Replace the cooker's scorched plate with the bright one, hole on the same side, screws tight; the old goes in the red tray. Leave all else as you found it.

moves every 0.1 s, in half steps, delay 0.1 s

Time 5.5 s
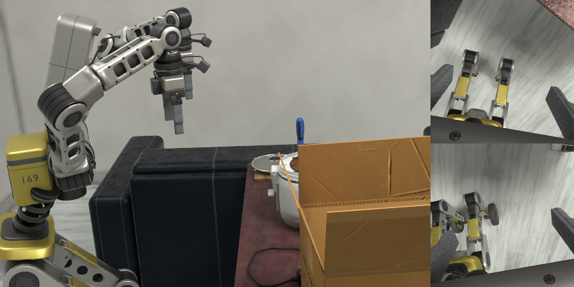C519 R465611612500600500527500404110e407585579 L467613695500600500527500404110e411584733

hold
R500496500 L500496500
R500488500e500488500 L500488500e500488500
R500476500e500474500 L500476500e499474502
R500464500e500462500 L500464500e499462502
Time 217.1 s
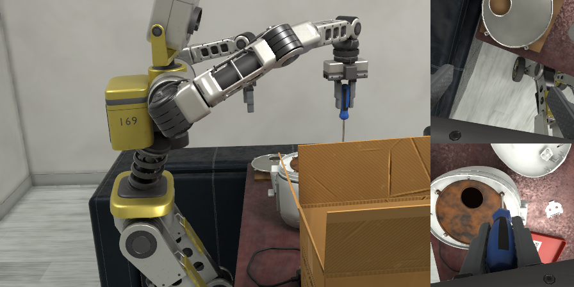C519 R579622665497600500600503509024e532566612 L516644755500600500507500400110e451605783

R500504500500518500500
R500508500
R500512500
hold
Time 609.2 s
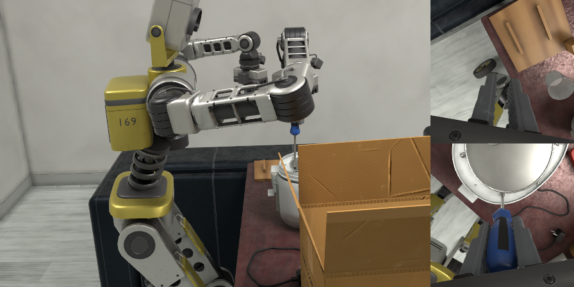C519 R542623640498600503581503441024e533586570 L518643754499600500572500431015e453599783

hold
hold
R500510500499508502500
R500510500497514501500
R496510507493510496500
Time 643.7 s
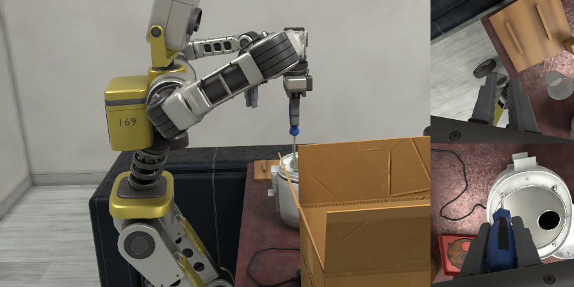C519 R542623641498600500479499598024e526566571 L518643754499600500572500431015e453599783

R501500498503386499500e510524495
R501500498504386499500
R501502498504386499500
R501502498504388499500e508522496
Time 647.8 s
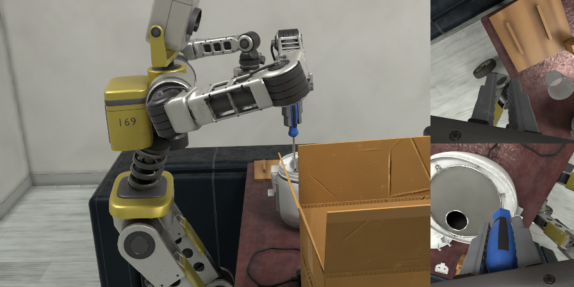C519 R540624641502600501410502457024e530578569 L518643754499600500572500431015e453599783

R497510503500612500500e494480505
R497510503500612500500e496482507
R499510504501614503500e496480507
R501510503501614503500e494480506
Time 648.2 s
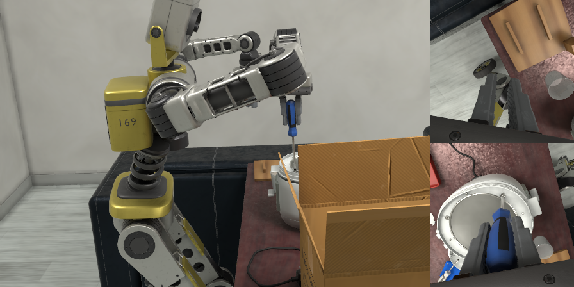C519 R540624641503600498406503535024e529572570 L518643754499600500572500431015e453599783

R501510503502612501500e494482506
R501510504500612500500e494482506
R501510503500612500500e494480506
R501510503502612501500e492480506
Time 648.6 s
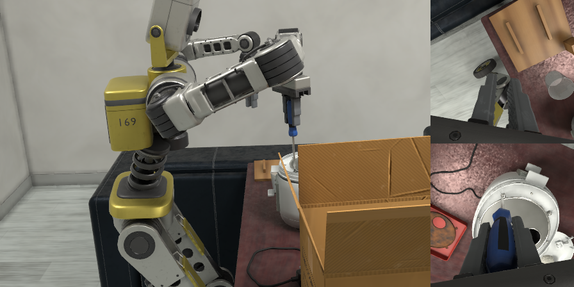C519 R540624642501600497461503592024e527567572 L518643754499600500572500431015e453599783

R504510501502612501500e491480503
R504510501502612501500
R504510501500612500500
R502512501500612500500
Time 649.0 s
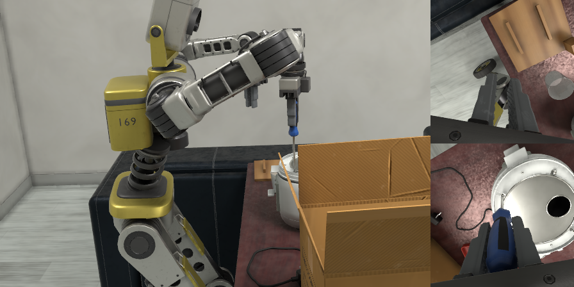C519 R541624642499600497539503592024e525562573 L518643754499600500572500431015e453599783

R503512499500610500500
R503510499500600500500
R503510499500582500500e487480502
R503510499500550500500e491488501
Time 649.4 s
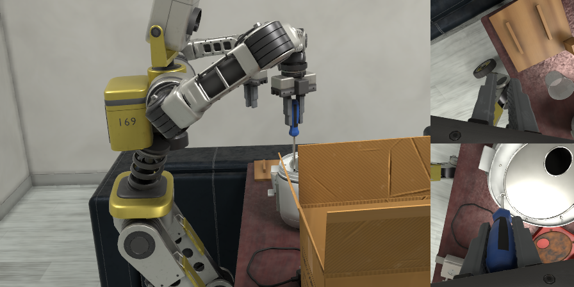C519 R541624642498600498591503541024e523558574 L518643754499600500572500431015e453599783

Re498496499
hold
hold
R500504500502492501500
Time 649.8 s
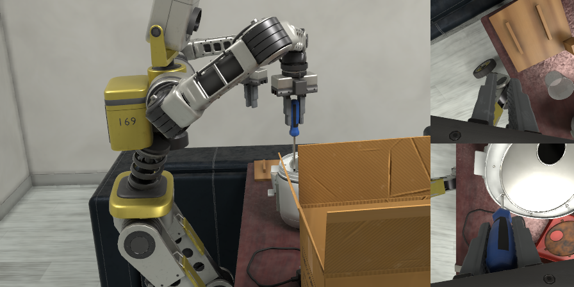C519 R541624642497600499596503529024e521556575 L518643754499600500572500431015e453599783

R501498498502476501500
R500496500502450501500
R498496499502424501500
R501498498504406501500
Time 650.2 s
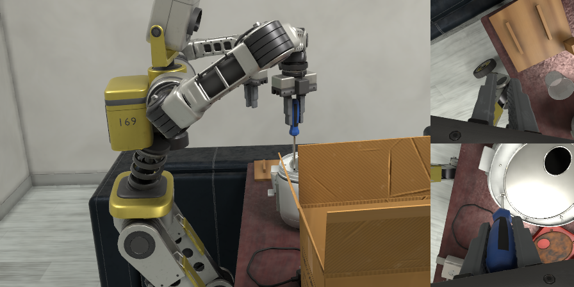C519 R541624642497600499579503561024e523559574 L518643754499600500572500431015e453599783

R501500498504394501500
R501500498504388499500
R499500497504386499500e509524490
R499500497504386501500
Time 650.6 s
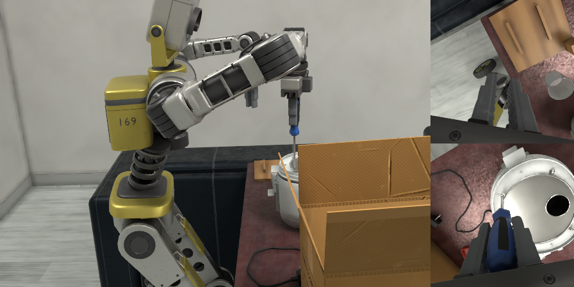C519 R541624641497600500521501598024e525564572 L518643754499600500572500431015e453599783

R501502498504386501500
R501502498504388499500
R501500496504388499500
R501500498504386499500e506520495
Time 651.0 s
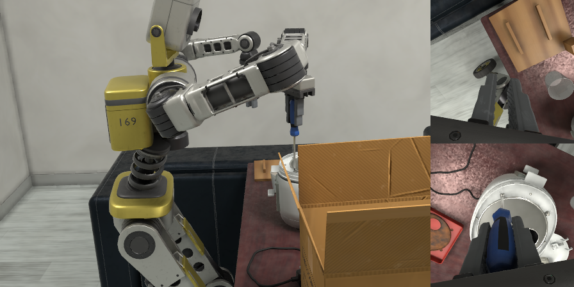C519 R541624641497600501441498581024e528570570 L518643754499600500572500431015e453599783

R503500499504386499500
R501500498505386497500
R501500498505386497500
R500500500503386499500
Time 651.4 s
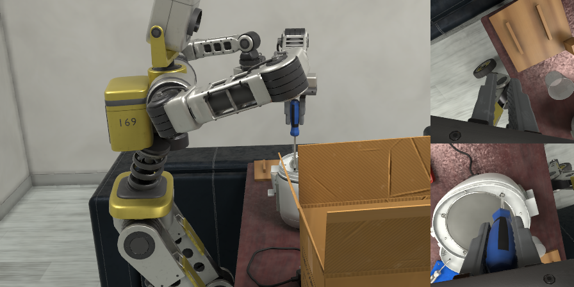C519 R542624640498600502400498509024e529575569 L518643754499600500572500431015e453599783

R502500501503388499500e506516500
R502500501503388497500
R500500500505386497500
R500500500503386497500
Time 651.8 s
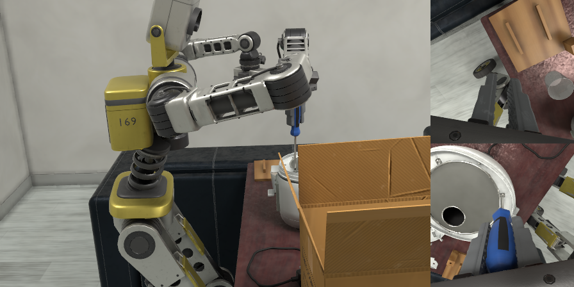C519 R542624640498600502427500432024e531579569 L518643754499600500572500431015e453599783

R500500500503386497500
R500500500503386499500e504514501
R500500500503386499500
R499500502503386497500
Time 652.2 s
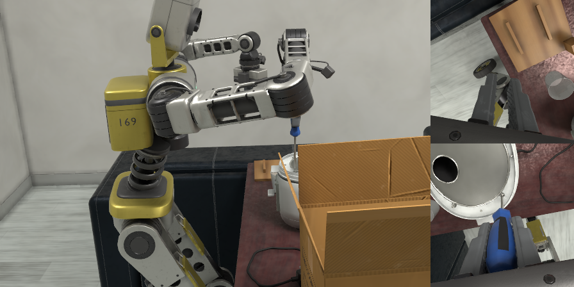C519 R542624640497600503513503401024e532585569 L518643754499600500572500431015e453599783

R499500502503390497500e501502503
R498500499503400497500e497490497
R500502500501418496500
R500504500501452498500
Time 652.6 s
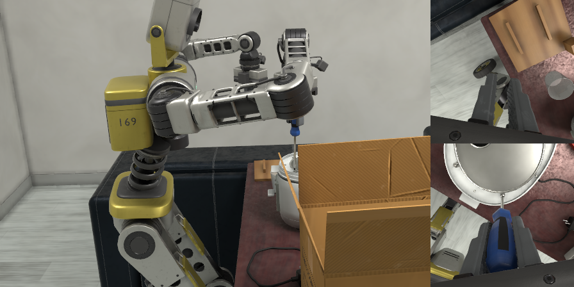C519 R542624640498600503572504430024e532585569 L518643754499600500572500431015e453599783

R500506500500482500500
R500506500
R500510500
hold
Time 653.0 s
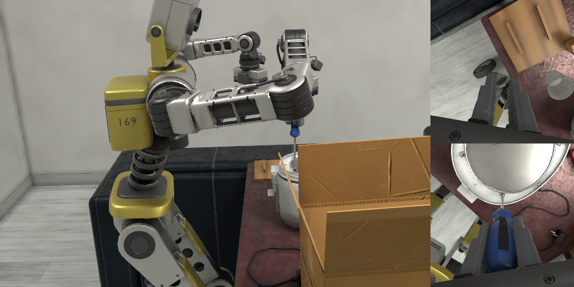C519 R542624640498600503581503442024e532586569 L518643754499600500572500431015e453599783

hold
R500510500499524502500
R500510500497544501500
R496510507493534496500
R492510512490516493500
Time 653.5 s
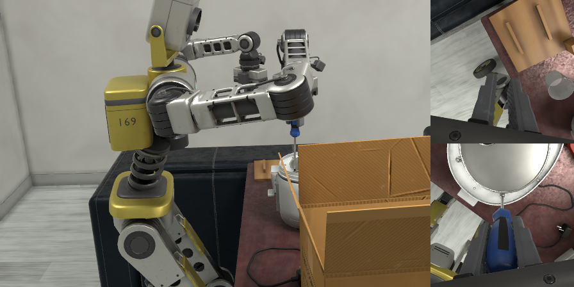C519 R542624641498600502569503428024e533584571 L518643754499600500572500431015e453599783

R493510510491522495500e503482518
R499510502498538499500
R505510491507556504500
R507510485513570506500
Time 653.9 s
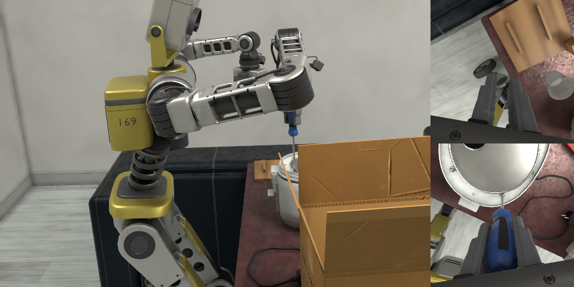C519 R541624642502600497557497418024e533582573 L518643754499600500572500431015e453599783

R504510489510582503500
R499510496502590501500
R498510499497594501500
R498512499497594501500e495484496
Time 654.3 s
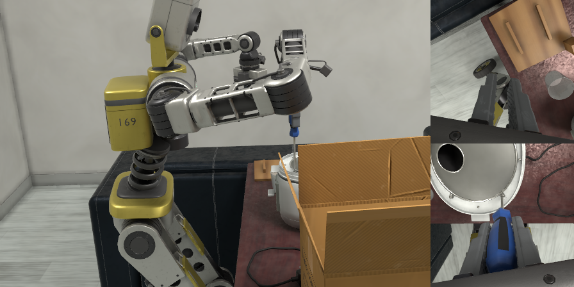C519 R541624640500600503504503400024e531582568 L518643754499600500572500431015e453599783

R498510499499588502500e494482498
R498510499500578500500
R498510499500548500500
R500510500499520502500
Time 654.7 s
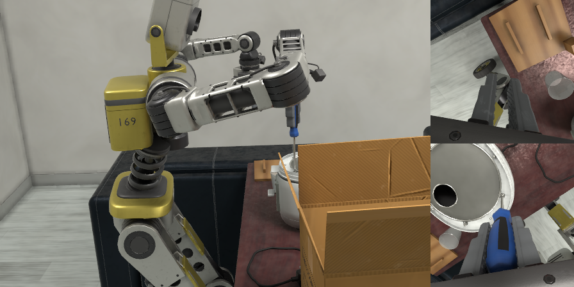C519 R541624640502600502442503419024e530577568 L518643754499600500572500431015e453599783

hold
hold
hold
R498510499500532500500
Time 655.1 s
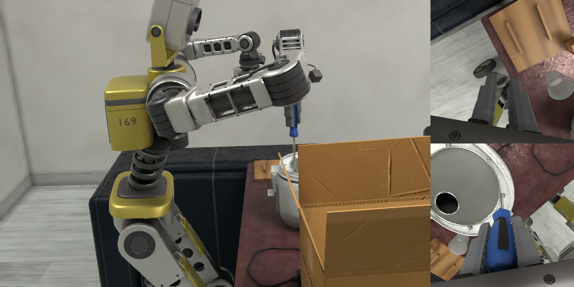C519 R541624640501600502439502421024e530577569 L518643754499600500572500431015e453599783

R498510499500566500500
R497510501500590500500
R497510501499604502500e494480505
R499510502499610502500e493478502
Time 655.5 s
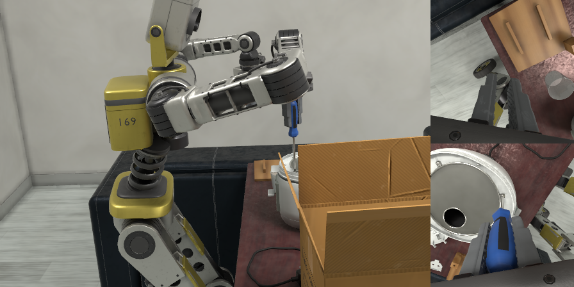C519 R540624641502600501413503450024e529576569 L518643754499600500572500431015e453599783

R499510502500610500500e494480505
R499510502500610500500e494480506
R499510502500612500500e494480506
R501510504500610500500e494480506
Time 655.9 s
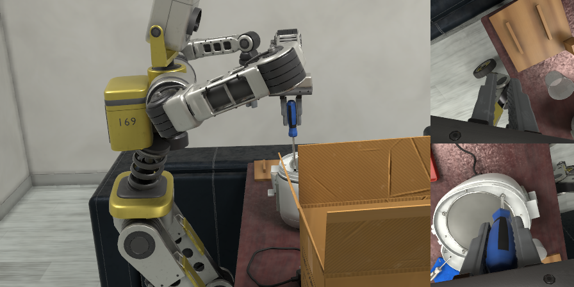C519 R540624641502600499404503527024e528570570 L518643754499600500572500431015e453599783

R501510504500610500500e494480506
R501510503502610501500e493480508
R501510503502610501500e492480506
R503510503502610501500e491480508
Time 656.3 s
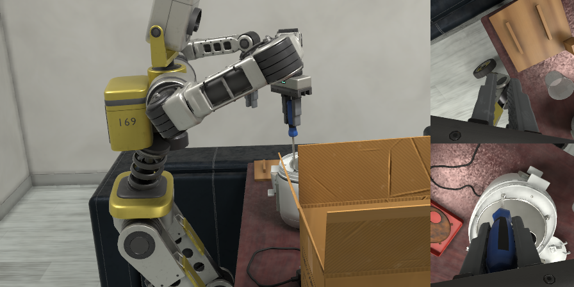C519 R540624641501600497452503588024e526565572 L518643754499600500572500431015e453599783

R504510501500608500500
R504510501500596500500
R504510501501578498500
R502510501501548498500
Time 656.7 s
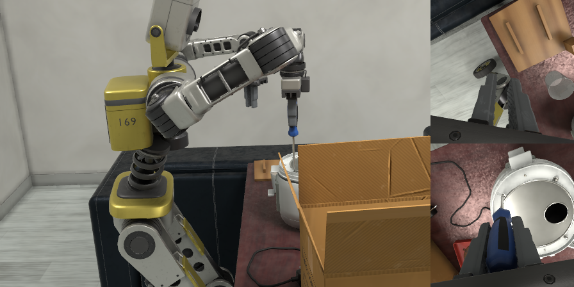C519 R541624642498600497532503595024e524560574 L518643754499600500572500431015e453599783

hold
hold
hold
R503494499500490500500
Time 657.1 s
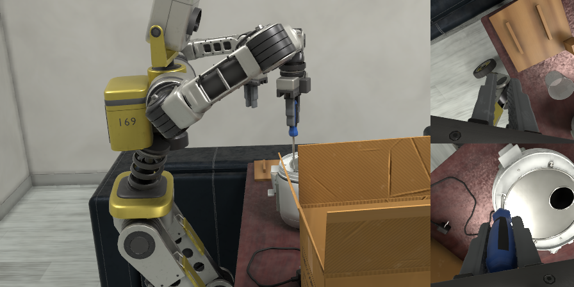C519 R541624642498600497545503589024e523559574 L518643754499600500572500431015e453599783

R503480499502476501500
R501480503502450501500
R500490506502424501500
R501498511501404503500
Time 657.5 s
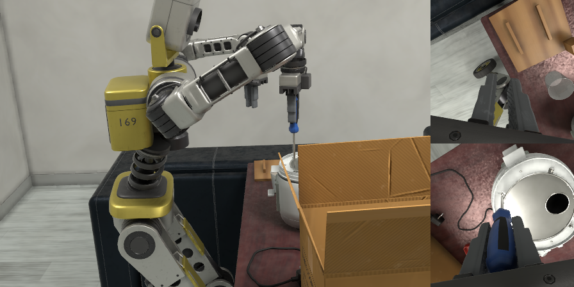C519 R541621642499600498526502597024e524560574 L518643754499600500572500431015e453599783

R502500513503390503500e517522507
R502502520503384503500
R503500524504384501500
R506500529504386501500
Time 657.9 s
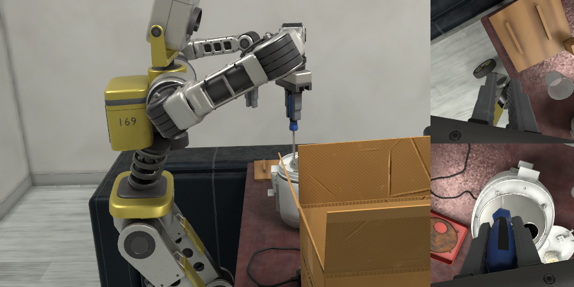C519 R541621645498600499450500587024e527565575 L518643754499600500572500431015e453599783

R505500531504386501500
R504500533504384501500
R504500533504384499500e514520528
R504500535504384499500e513518531
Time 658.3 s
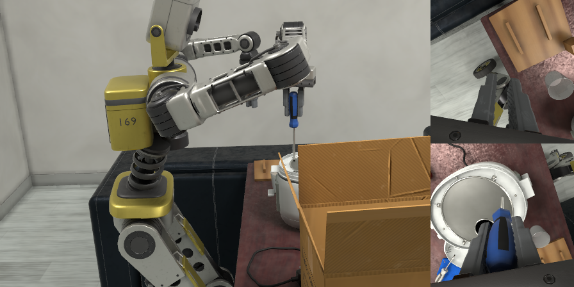C519 R542621652498600500402498519024e532572581 L518643754499600500572500431015e453599783

R506500535504384499500e513520531
R504500535504384499500e513522531
R504500533504384499500e511522531
R503500530504384499500e509518530
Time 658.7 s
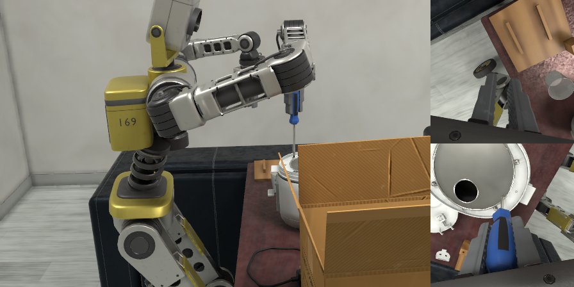C519 R543621659498600501421499438024e535576587 L518643754499600500572500431015e453599783

R504500528505384497500
R503500524505384497500
R502502520503384497500
R500502515503384497500
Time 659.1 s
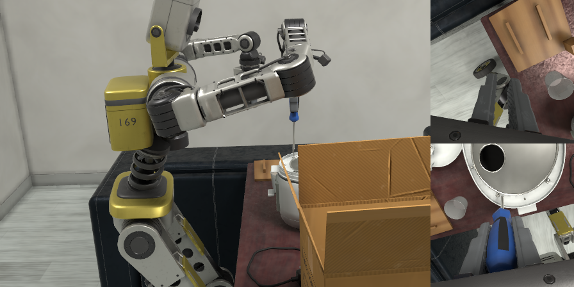C519 R544621665498600503496503400024e537580593 L518643754499600500572500431015e453599783

R499500510503388497500
R499500504503400497500
R500500500501418496500
R500502500501450498500
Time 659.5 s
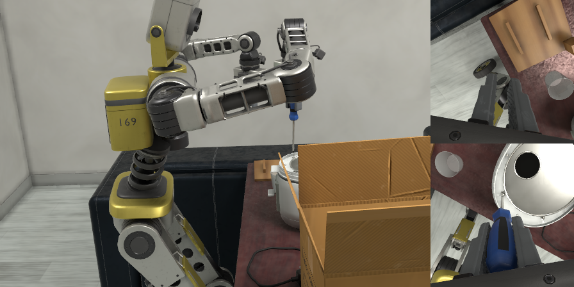C519 R544621667498600503570504428024e538584596 L518643754499600500572500431015e453599783

hold
hold
hold
R500502500
R500504500
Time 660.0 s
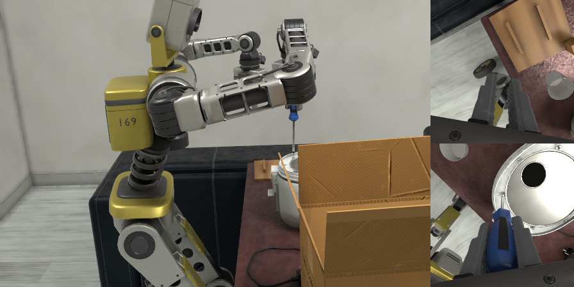C519 R544622667498600503584503445024e538585596 L518643754499600500572500431015e453599783

R500506500
R500506500
R500506500
R500508500
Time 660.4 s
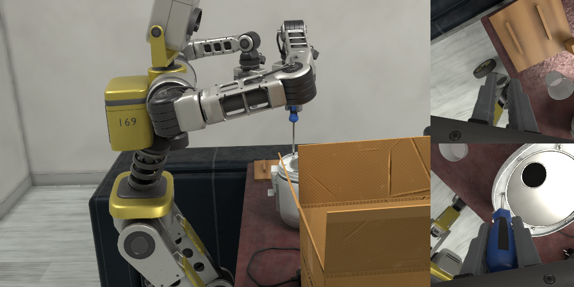C519 R544623667498600503584503445024e538585596 L518643754499600500572500431015e453599783

hold
hold
R494510505493500496500
R488510511490506491500e496480520
R491510510492528493500e491462514
